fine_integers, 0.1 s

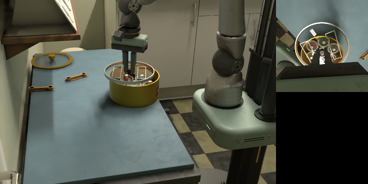R 426 43 965, 0 1 -100, 87 -50 0, 13. Base. Camera 638 1080 1452, -20 -86 -48, -98 22 2
42630,4313,96492,-27160,-15707,-70,1310,0,0,0

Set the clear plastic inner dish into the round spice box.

40643,1401,95892,-26833,-16309,62,0,1,-2,0
